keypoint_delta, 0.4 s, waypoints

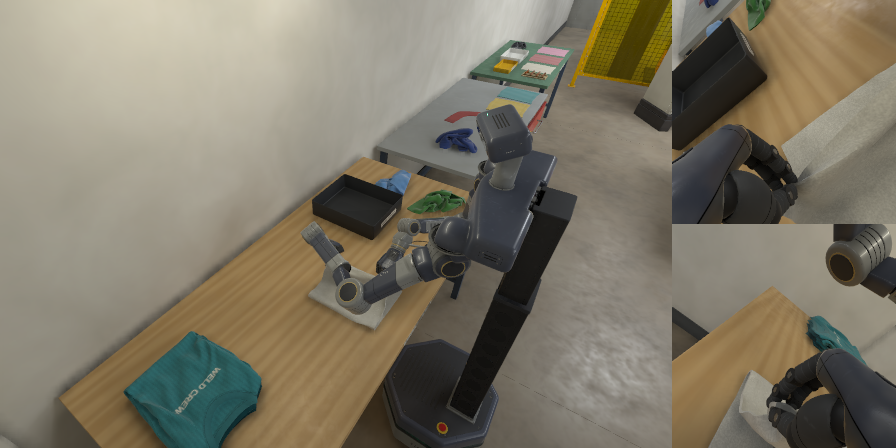R 189 1083 931, -17 95 -26, -53 -31 -79, 0, tips 19 46 122, 27 56 125, 6 53 124, -10 43 56, -22 42 51. L -22 1089 1052, -6 99 -10, -56 -12 -82, 0, tips 17 -45 122, 21 -57 126, 4 -53 124, -10 -43 56, -22 -42 51. Base. Camera 1987, 0 64 77, 100 0 0

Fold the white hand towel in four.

R523539536494498490495496491t502531481i492479490m499484491r500500500l500500500 L519537528498498498498499498t503471483i498520491m500515491r500500500l500500500 B500500500
